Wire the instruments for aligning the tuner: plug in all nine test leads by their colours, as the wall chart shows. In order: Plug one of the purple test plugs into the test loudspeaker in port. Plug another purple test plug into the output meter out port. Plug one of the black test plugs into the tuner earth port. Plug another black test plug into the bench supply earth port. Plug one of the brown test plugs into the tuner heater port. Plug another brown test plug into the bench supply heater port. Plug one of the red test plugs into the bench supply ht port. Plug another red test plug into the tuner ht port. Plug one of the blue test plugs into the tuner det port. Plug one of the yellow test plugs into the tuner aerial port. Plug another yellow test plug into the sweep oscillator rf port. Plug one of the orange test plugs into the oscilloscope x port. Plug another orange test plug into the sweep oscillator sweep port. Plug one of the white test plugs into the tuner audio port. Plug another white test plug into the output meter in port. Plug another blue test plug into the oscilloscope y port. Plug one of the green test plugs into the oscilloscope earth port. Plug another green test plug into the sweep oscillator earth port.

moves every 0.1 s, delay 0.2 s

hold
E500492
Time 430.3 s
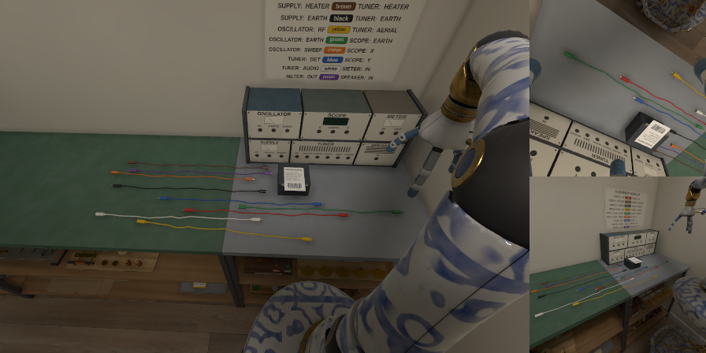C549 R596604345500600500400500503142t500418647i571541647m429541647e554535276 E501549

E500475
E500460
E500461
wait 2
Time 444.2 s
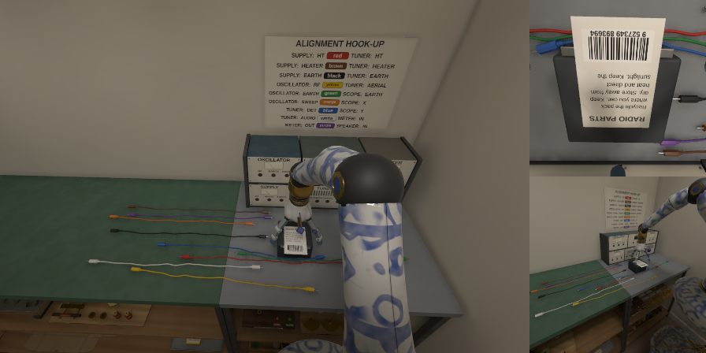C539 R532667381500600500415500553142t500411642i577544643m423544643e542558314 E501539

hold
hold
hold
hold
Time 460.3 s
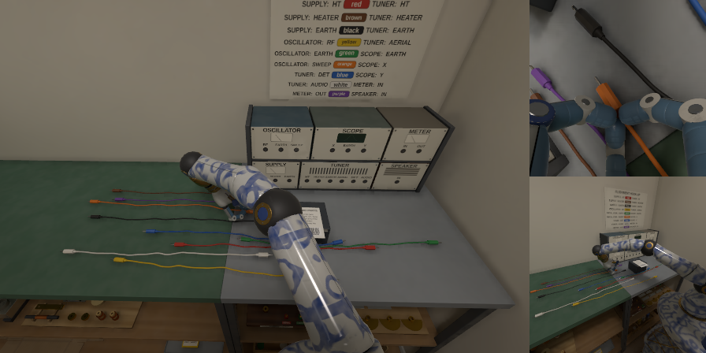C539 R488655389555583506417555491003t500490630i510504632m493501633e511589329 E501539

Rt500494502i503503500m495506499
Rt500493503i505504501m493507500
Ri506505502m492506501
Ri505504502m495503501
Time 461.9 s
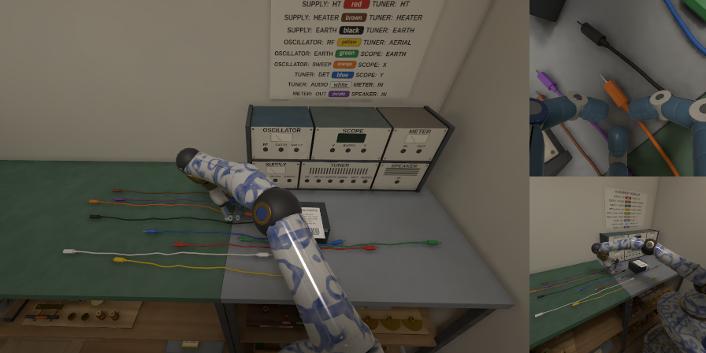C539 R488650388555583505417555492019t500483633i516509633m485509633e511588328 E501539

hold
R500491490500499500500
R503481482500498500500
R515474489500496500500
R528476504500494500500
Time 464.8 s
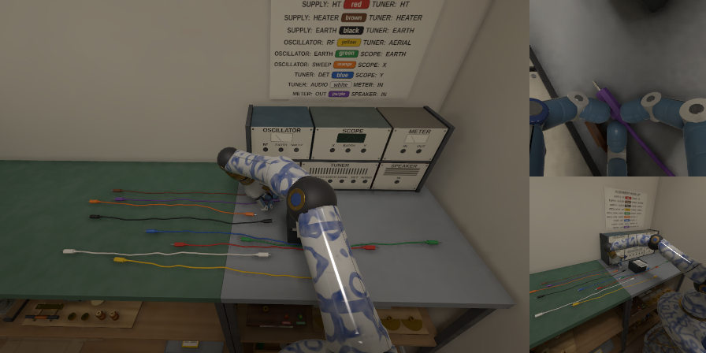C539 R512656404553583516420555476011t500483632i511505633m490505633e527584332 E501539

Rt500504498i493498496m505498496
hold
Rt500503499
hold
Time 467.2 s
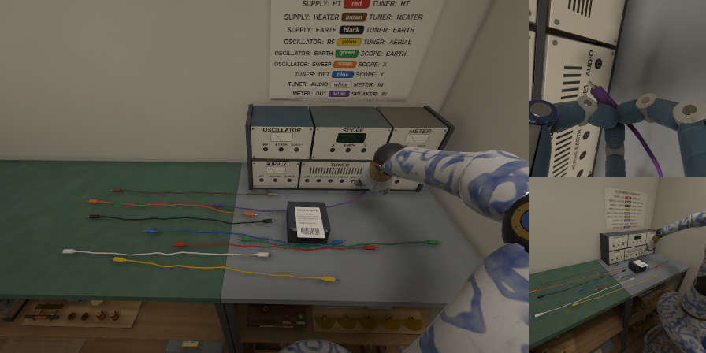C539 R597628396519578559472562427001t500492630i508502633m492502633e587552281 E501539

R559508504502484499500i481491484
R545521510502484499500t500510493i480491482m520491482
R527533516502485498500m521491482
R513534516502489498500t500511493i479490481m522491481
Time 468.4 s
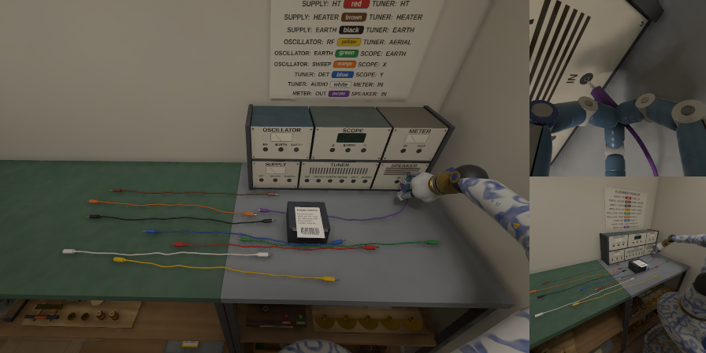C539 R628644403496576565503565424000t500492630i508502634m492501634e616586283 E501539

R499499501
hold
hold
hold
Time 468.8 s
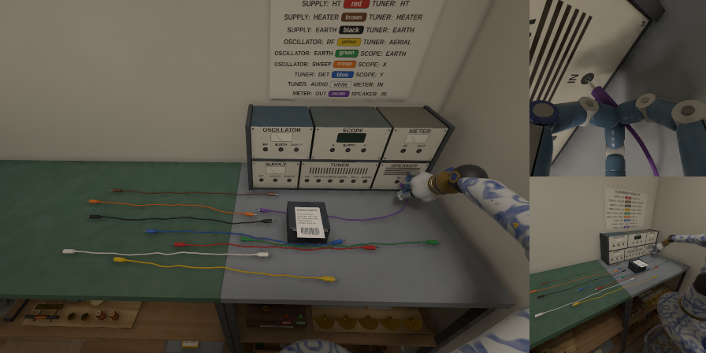C539 R628644404496576565503565424000t500493631i508502634m492502634e616586283 E501539

R498503501500502500500t500513490
R495505503500505500500
hold
R499500502
R500500503
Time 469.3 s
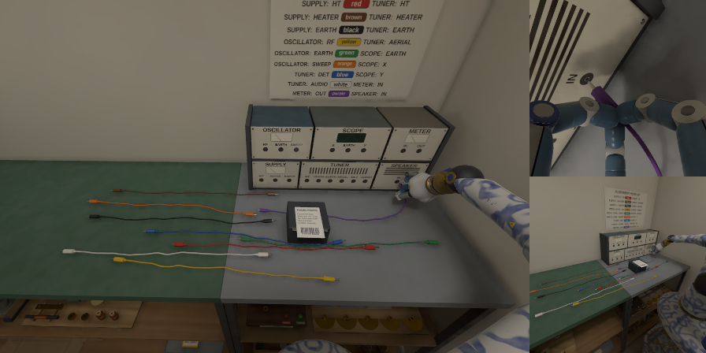C539 R627645404499576565500565424000t500493631i508502634m492502634e615584284 E501539

R500500505
R500500507
R500500508
R500499508m524489477
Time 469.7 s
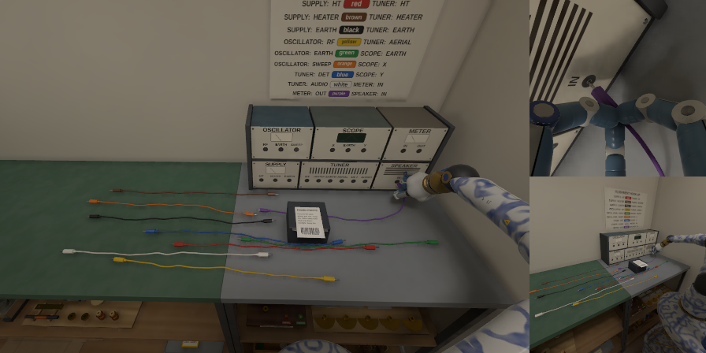C539 R627645406499576565500565424000t500493631i508503634m492502634e614585286 E501539

R500499510
R500500511
R499500512i476487477
R499501510
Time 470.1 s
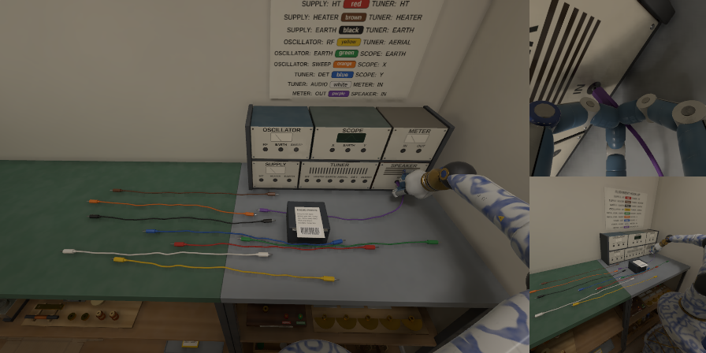C539 R627645409499576565500565424000t500494631i508504634m492503634e614587290 E501539

R499500506
R499501503
R499501500
R499501500
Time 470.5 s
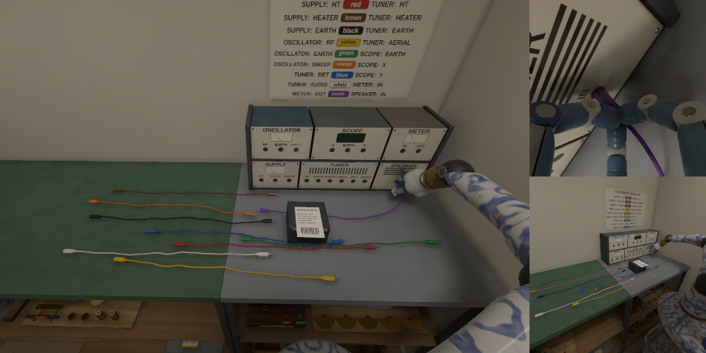C539 R627645410499576565500565424000t500494631i508504634m492504634e613587290 E501539

R499500500
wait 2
Rt500510491i479488479m522489479
Rt500502496i489494489m512495489
Rt500493501i502502496m499503496
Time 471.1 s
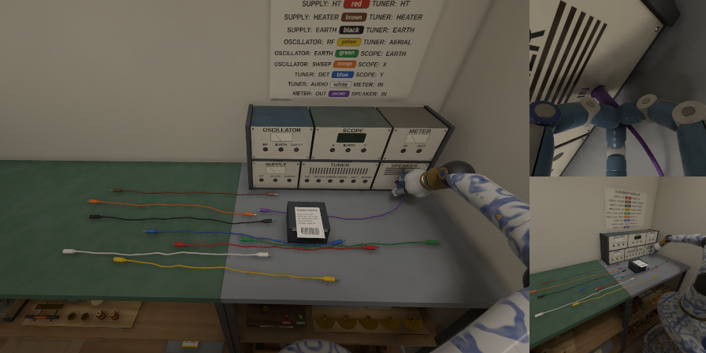C539 R627645409499576565500565424000t500494631i508504634m492503634e613586289 E501539

Rt500490502i507505498m494506498
Ri508506499m492507499
Rt500493502i507505501
Rt500498501i503502501m497502501
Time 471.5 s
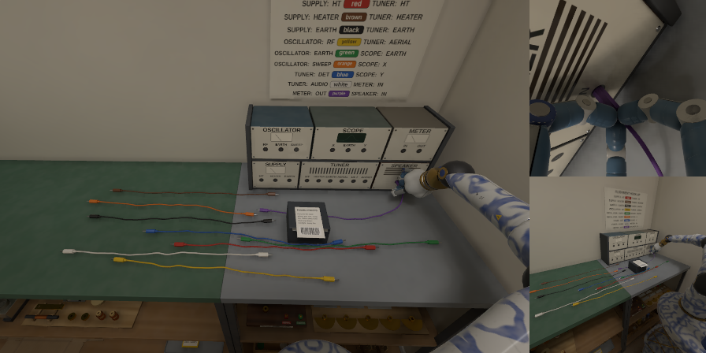C539 R627645409499576565500565424010t500486631i511506631m489506631e614586289 E501539

Ri500500501m500500501
hold
hold
R500493496
R500482488499500500500
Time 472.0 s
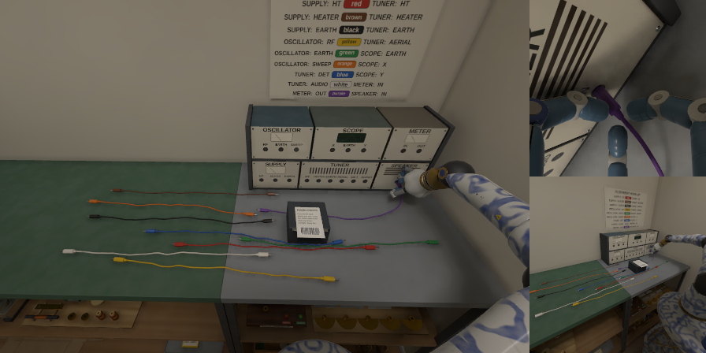C539 R627645409499576565500565424019t500483633i515509633m485509633e614587289 E501539

R489474482496501501500
R471473481492501502500
R453479485490501502500
R442488490490501502500
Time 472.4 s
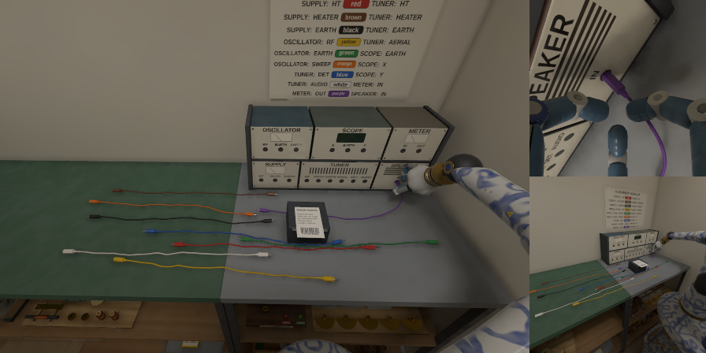C539 R621636403499579561498561421018t500483633i515508633m485509633e611578284 E501539

R437494493490500503500
R435496494490500503500
R435496495491501502500
R435496495491501502500
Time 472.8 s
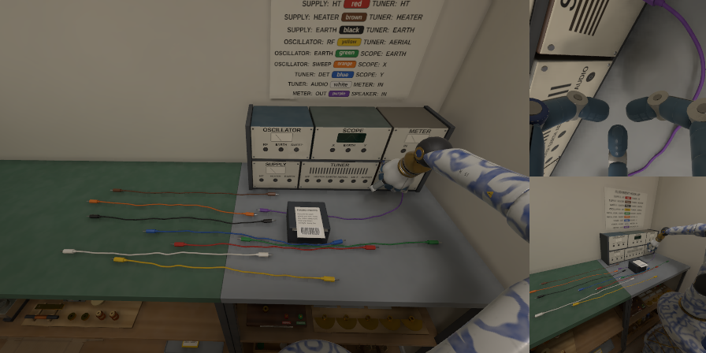C539 R595632399497587550495549413018t500483633i515508633m485509633e600566287 E501539

R436497494491500503500
R436496494491500503500
R436496495491501502500
R436497495491501502500
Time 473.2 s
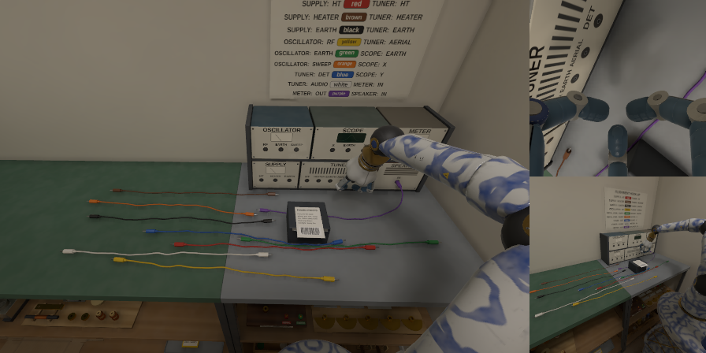C539 R567631396495592538493538408018t500483633i515508633m485509633e589560294 E501539

R436496495492501503500
R437496495492501503500
R437497494491500502500
R437497495492500502500
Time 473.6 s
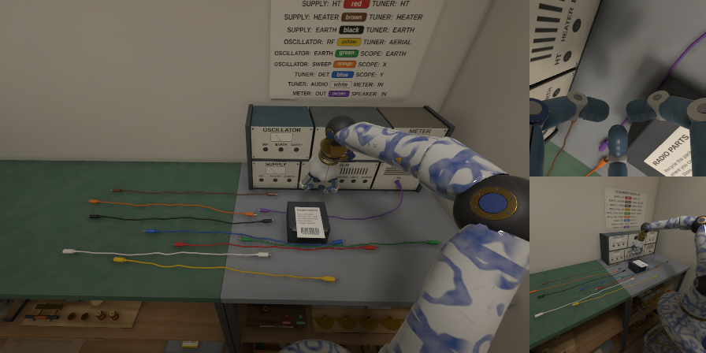C539 R539629394492596527490526404018t500483633i515508633m485509633e577558303 E501539

R438501495492501503500
R441509495491501503500
R453523497490501503500
R471539499491501502500
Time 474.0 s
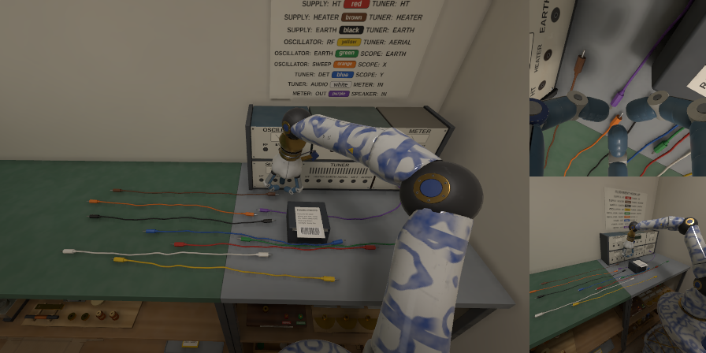C539 R512631391490599514488512401018t500483633i515508633m485509633e564562315 E501539

R487544500493501502500
R496537500495500502500
R500523500
R501510500499500501500
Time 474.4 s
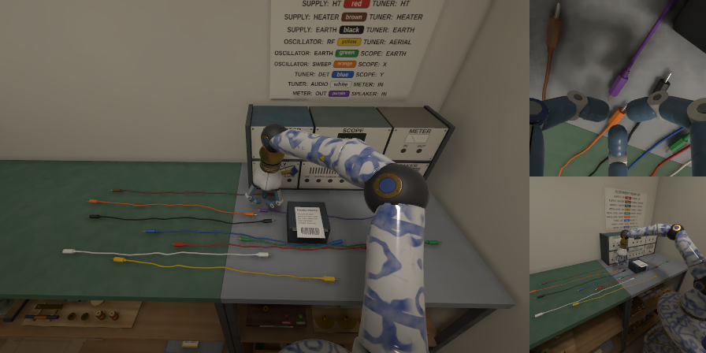C539 R504647390487599502487500401018t500483633i515508633m485509633e560572324 E501539

hold
hold
hold
R499504499500498500500t500495500i504503500m495503500
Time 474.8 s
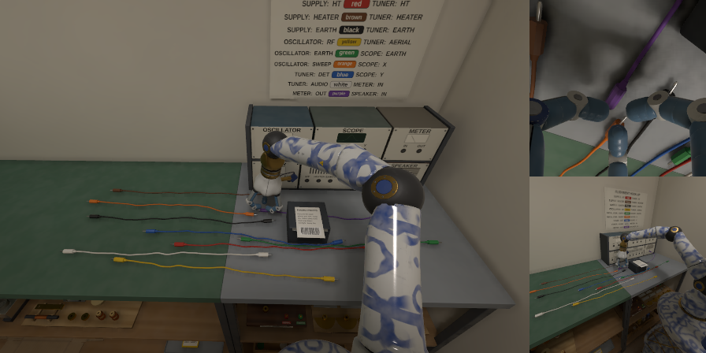C539 R504650390486599501487499401018t500483633i515508633m485509633e560573325 E501539

R499509498500497500500t500494500i505503500
R500511499m495503500
R500511500
R500510500
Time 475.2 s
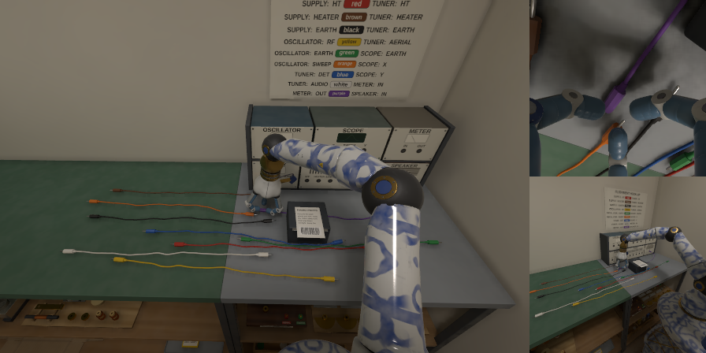C539 R504653390486599501490499401028t500477633i519511633m481511633e561575326 E501539

R500509500
R500505500
hold
Rt500504500i497498500m501499501
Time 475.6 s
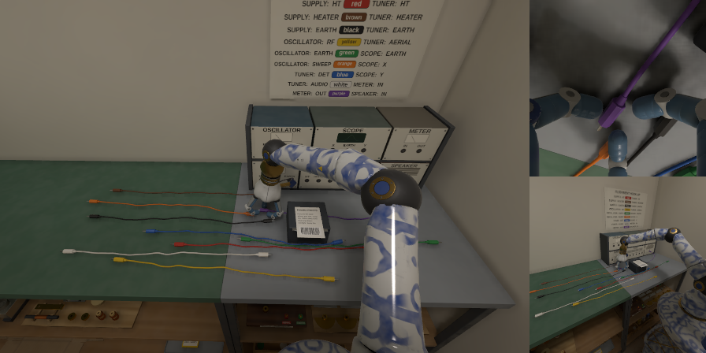C539 R504657390486599501489499401030t500477633i520511633m481511632e561576327 E501539

Rt500506500i495497500m503498501
Rt500506500m503498501
Rt500505500i495497500m503498501
Rt500504500i495497500m504498501
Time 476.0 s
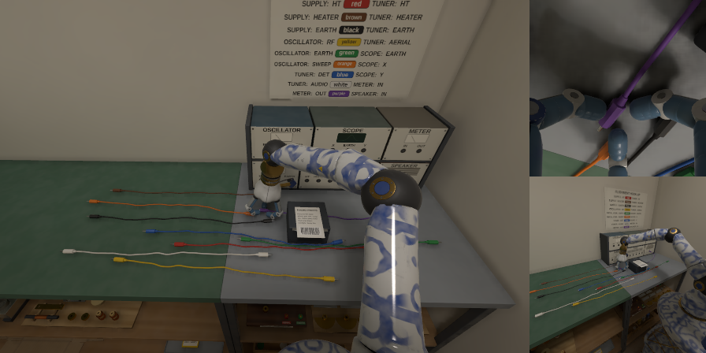C539 R504657390486599501489499401021t500482633i516509633m483510632e561576327 E501539

Rt500498499i500500499m504498500
Rt500500499i499499499m501500500
Rt500503498i496497497m503498497
Rt500506497i493496496m504497496
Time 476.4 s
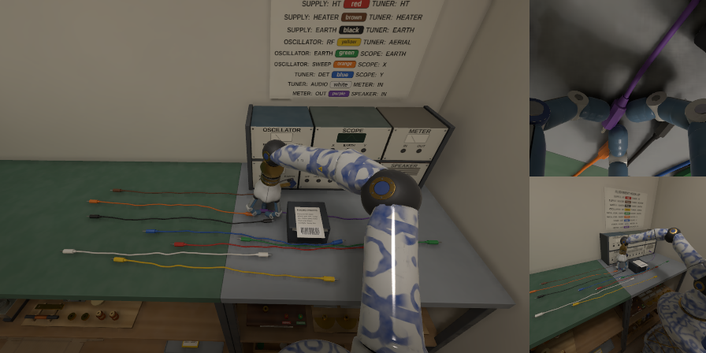C539 R504657390486599501489499401018t500482633i514508633m486509633e561576327 E501539

Rm504496496
Ri497497498m504496497
Rt500503499i500498500m503496498
hold
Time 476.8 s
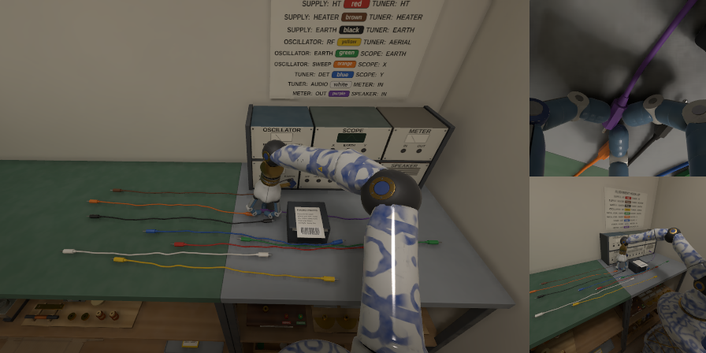C539 R504657390486599501489499401014t500484632i510507631m487509632e561576327 E501539

Rm502496498
Ri500497499
hold
R498497502501502500500
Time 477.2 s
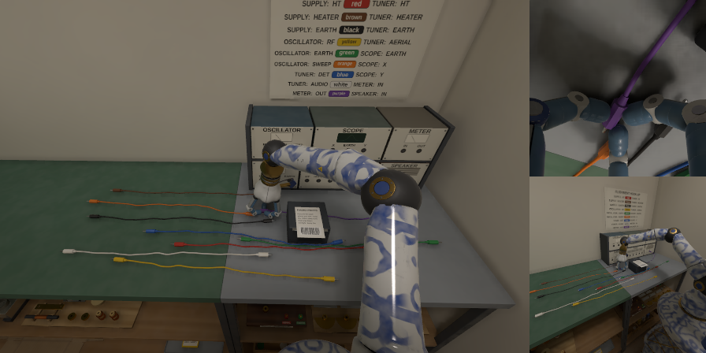C539 R504657390486599501489499401014t500484633i511507632m486508632e561576327 E501539

R494493504501504500500
R490493507500508500500
R486497510500513500500
R484500511500515500500
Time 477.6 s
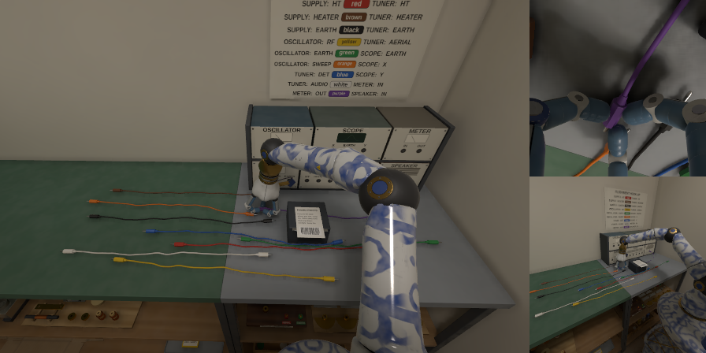C539 R502655392486599502483500401014t500484633i511507632m486508632e558575327 E501539

R485500511500515500500
R489502509500511500500
R493505505500507500500m502497498
R497504502t500501499i500499500m501499499
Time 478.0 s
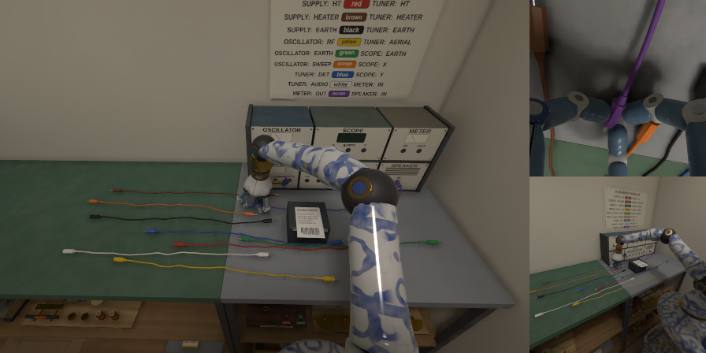C539 R496655396487599504463499407014t500484633i511507632m486508632e551578329 E501539

Rt500499500i500501500m499500500
R500500500i501501500m499501500
Rt500498500i502501500m498501500
Rt500497500i503501500m497501500
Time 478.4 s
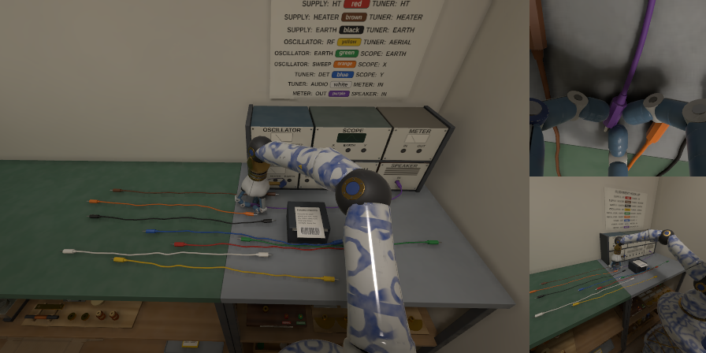C539 R495656397487599505460500408016t500483633i512507632m486508632e550578330 E501539

Rt500495500i506503500m495502500
Rt500495500i507504501m495503501
hold
hold
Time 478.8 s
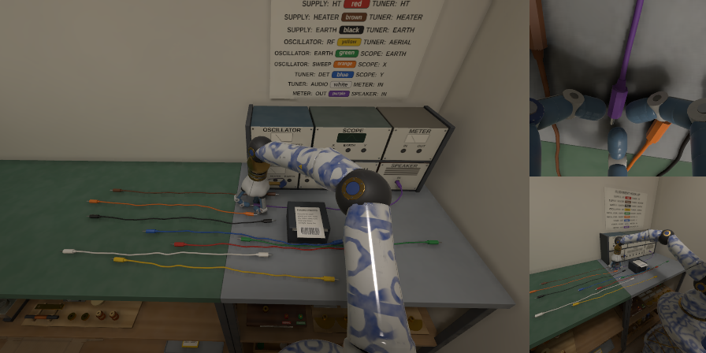C539 R495656397487599505461500408026t500478633i517510632m482510632e550578330 E501539

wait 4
R500499500
R500497500
R500494500
R500490500
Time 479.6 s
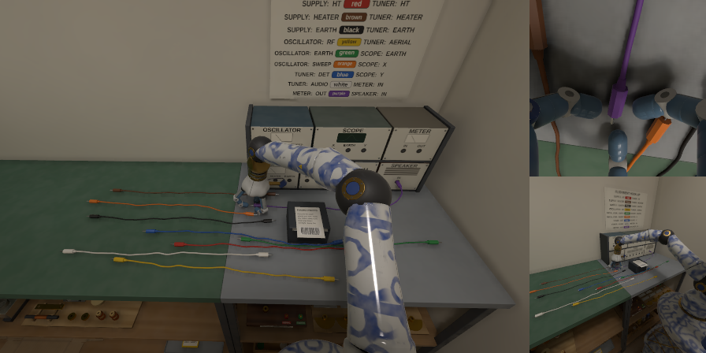C539 R495656397487599505461500408031t500476633i520512633m480512633e550578330 E501539

R500487500
R500490500
hold
hold
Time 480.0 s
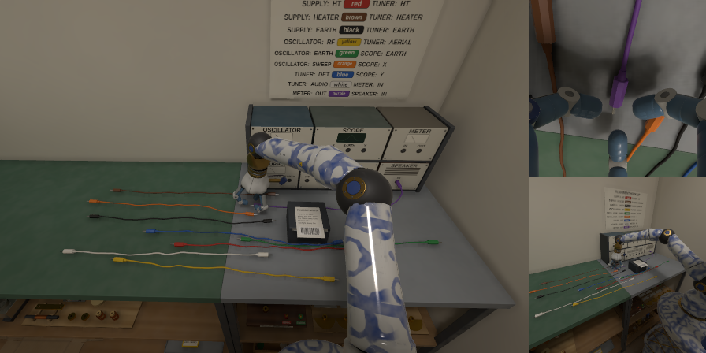C539 R495652397487599505461500408031t500476633i520512633m480512633e550577329 E501539

hold
hold
hold
R501500500
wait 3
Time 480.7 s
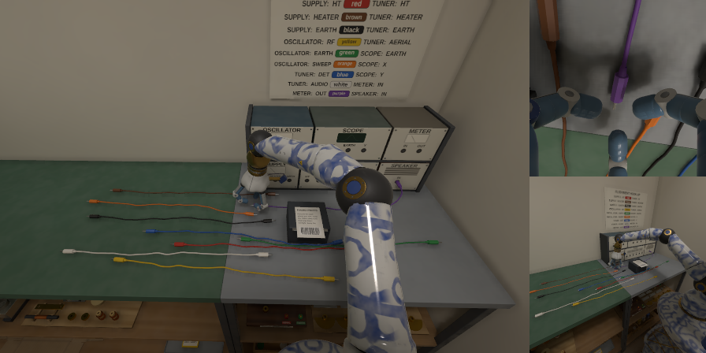C539 R495652397487599505461500408031t500476633i520512633m480512633e550577329 E501539

R500488499503495501500t500506500i496498500m504498500
R501477499505489501500i496497500m504497500
R503475498507483501500t500506500i496497500m504497500
R504481498508479502500t500501499i498499499m502499499
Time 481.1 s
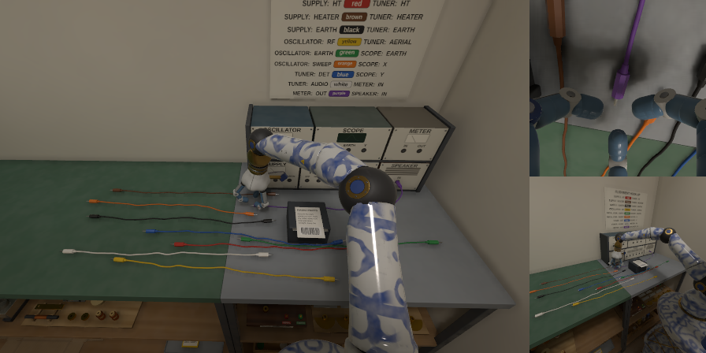C539 R495647397486599508468503405024t500480633i517510633m482510633e552574327 E501539

R505487498509477502500t500503498i495498497m505498497
R506493498510477502500t500499499i499499499m501500499
R506497498510477503500t500501499i497498498m503498498
R506499497510476503500t500500501i501500502m499500502
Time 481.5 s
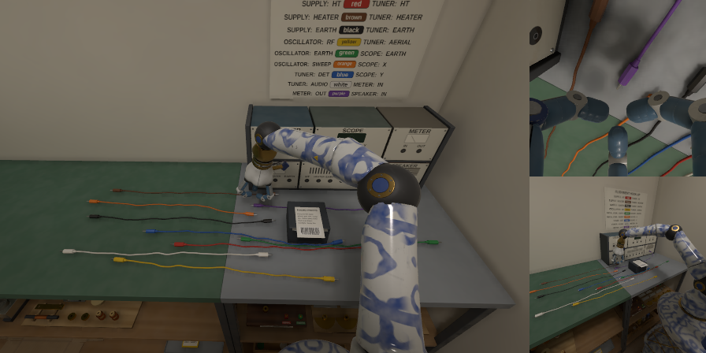C539 R497641396480597515500516401016t500483631i514508631m486508631e559570323 E501539

R506500497509476502500t500501500i499500500m501499500
R506500498509477502500t500503499i496498499m503498499
R507501498509477502500t500500501i501501501m499501501
R507501498510477502500t500499501
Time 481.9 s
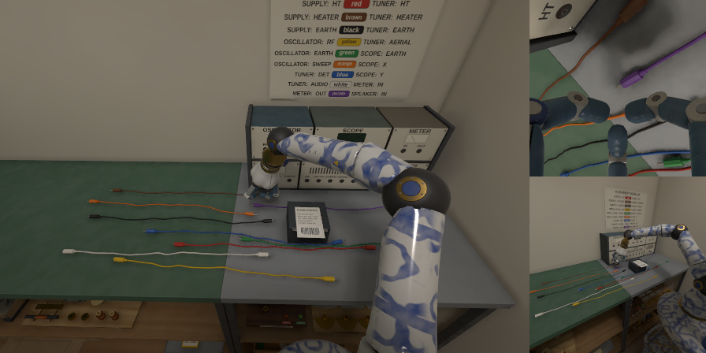C539 R499640396470593520534530411015t500484631i513507631m487507631e569571321 E501539

R507500498510477503500
R506500498509476503500
R506503498509476502500
R506507499509477502500
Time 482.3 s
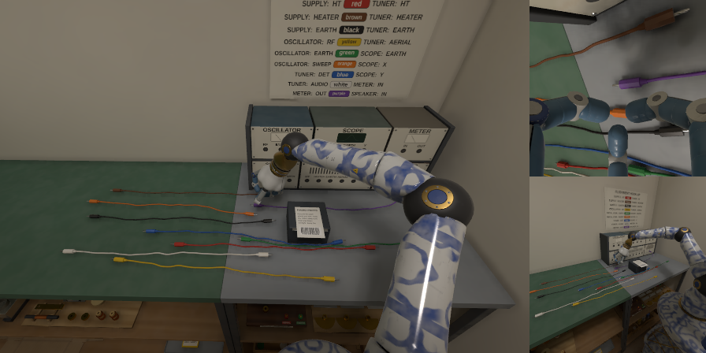C539 R501640395459589521561544434018t500483632i514508633m485509633e579577320 E501539

R505513499509478502500
R504518499509479502500
R502520500507483502500
R501518500505488502500
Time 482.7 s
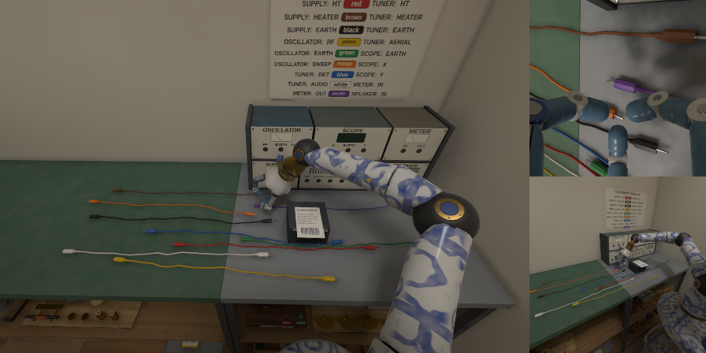C539 R503646394450585518577553464018t500483632i514509633m485509633e587587321 E501539

R500511500502494501500
hold
R500500500500500500500
hold
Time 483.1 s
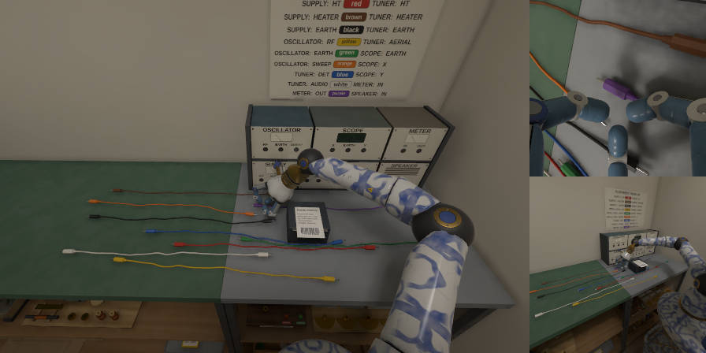C539 R503651394447583516579556476018t500483632i514509633m485509633e589593322 E501539

hold
R502501500500498499500
R503501501500496499500
R502500501500496500500
hold
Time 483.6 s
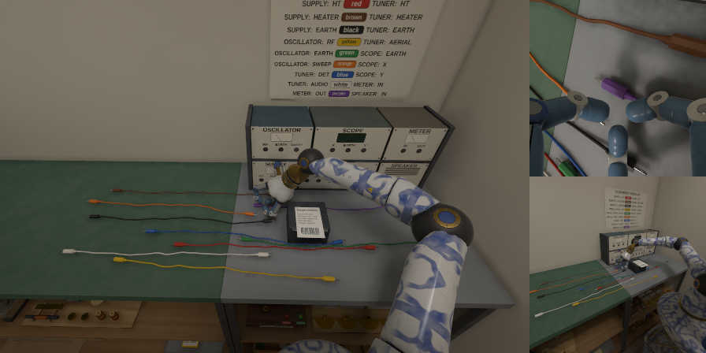C539 R504651394447584514581555478018t500483632i514509633m485509633e589594323 E501539

hold
R497504504500501499500
R494507509500502499500
R493509509500502500500
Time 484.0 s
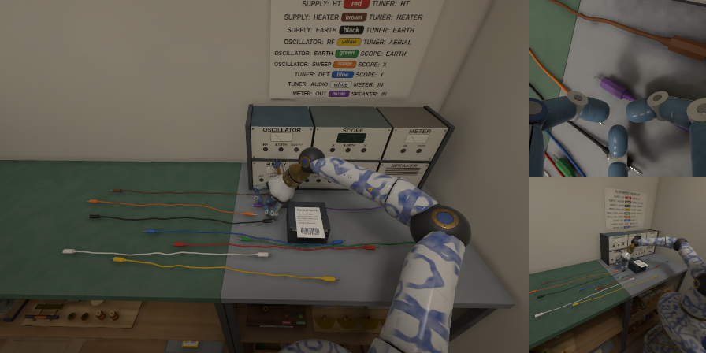C539 R504651395447584514581555479018t500483632i514509633m485509633e588595324 E501539

R496509507
R498509504500501500500
R499508502
R500505500
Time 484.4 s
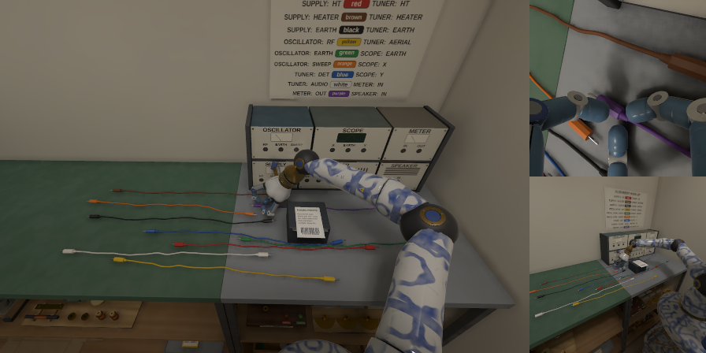C539 R502656398447584514581555477018t500483632i514508633m485509633e586597326 E501539

hold
Rt500505500i496499500m504499500
hold
Rt500500501
Rt500499500i496498500m504498500
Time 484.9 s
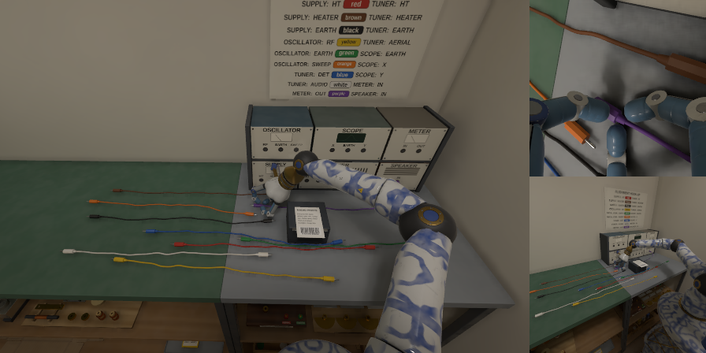C539 R502656398448584515581554477015t500484632i513507632m486507632e586597326 E501539

Ri496498500m500501500
Ri496498500m500501500
Ri500501500m501501500
Rt500502499i498499498m504499498
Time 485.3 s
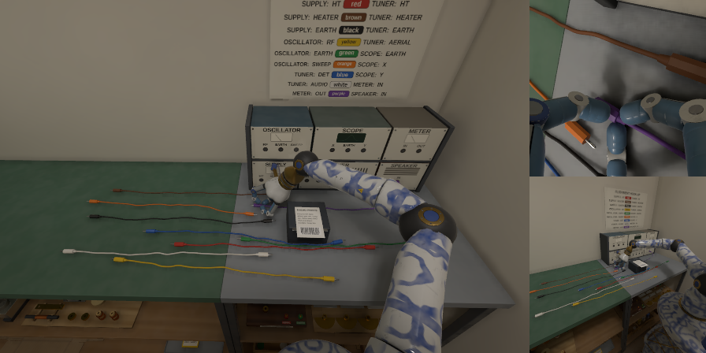C539 R502656398447584514580555477011t500484632i509505633m488506632e586597326 E501539

Rt500503499i496498497m506498497
hold
hold
hold
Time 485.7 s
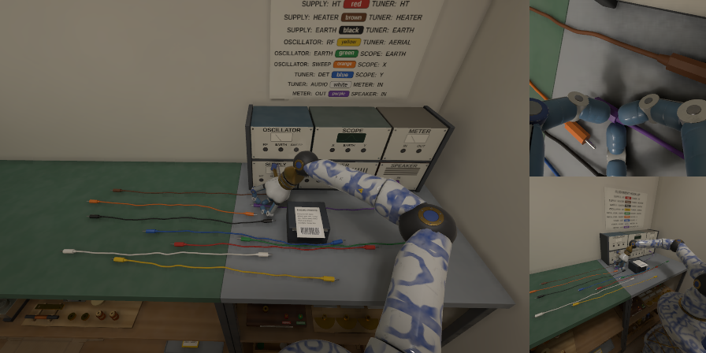C539 R502656398447584514581555477010t500484631i509504632m488505632e586597326 E501539

R500500500
hold
hold
Rt500503499i494498496m507497496
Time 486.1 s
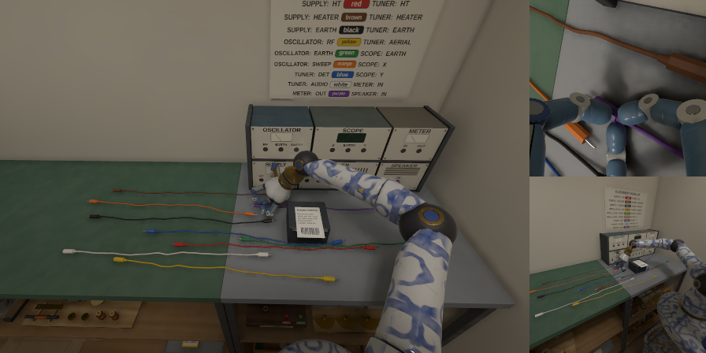C539 R502656398447584514581555477009t500485631i509504632m488505632e586597326 E501539

Ri495498496
Rt500501500i498500498m503499498
Rt500498502i503503500m499502500
Rt500496502i506504500m497503500
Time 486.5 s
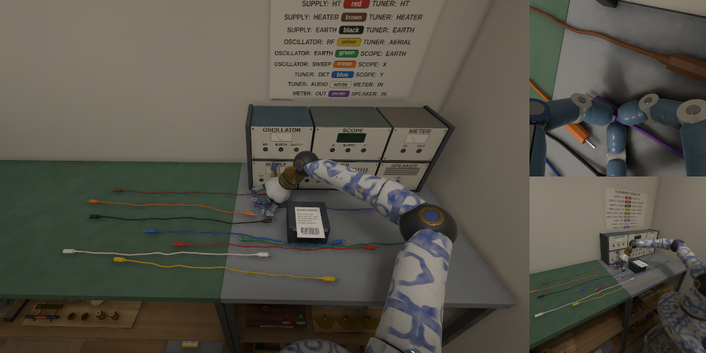C539 R502656398447584514581555477008t500487630i509504632m489505632e586597326 E501539

Ri506505500m496504500
Rt500497502i504503501
R500501500t500499501i503503501m497503501
R500503500m497503501
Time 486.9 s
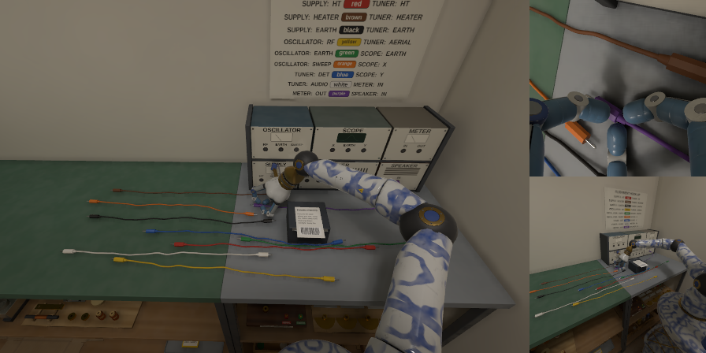C539 R502656398447584514581555477017t500483633i514508632m486507632e586597326 E501539

R501502499
R503496496501499500500i502502502m497503502
R505491493501498500500i502503502
R505488491i501501501m500501501
R504490493500499501500i499499500m501499500
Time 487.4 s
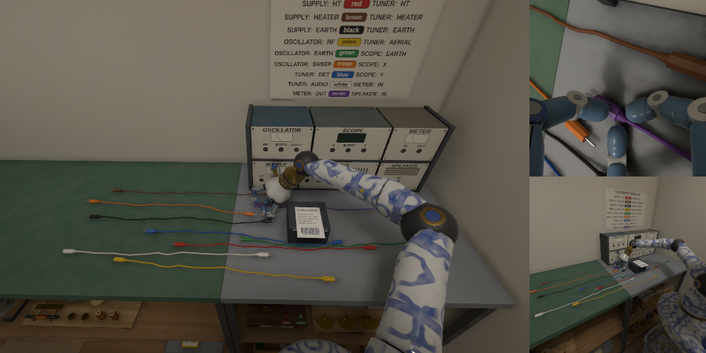C539 R503655397447584515581555478020t500483633i515509633m484510633e588596324 E501539

Rm502498500
hold
hold
hold
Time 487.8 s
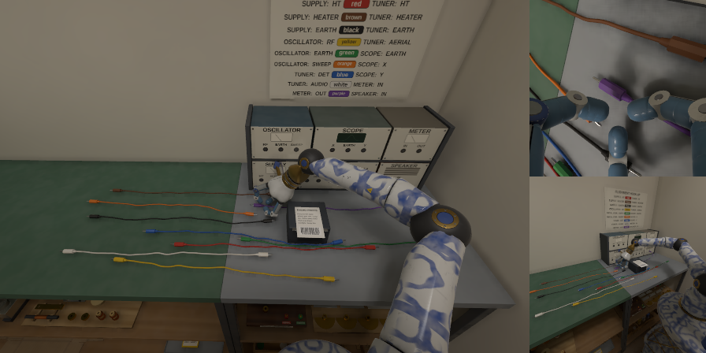C539 R504652394447583514581555479019t500483633i515509633m485509633e589595323 E501539

R496504506499500500500
R492509511
R493512509499501500500
R498511504
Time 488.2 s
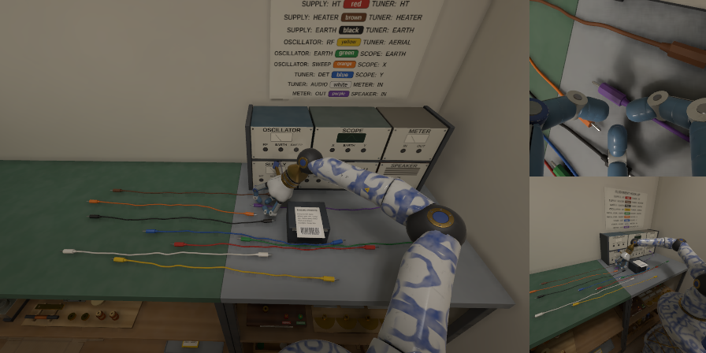C539 R502654397447583513581555479018t500483633i515509633m485508633e587596325 E501539

R500507501
Rm500501500
Rt500505500i496499501m505499500
Ri496499500
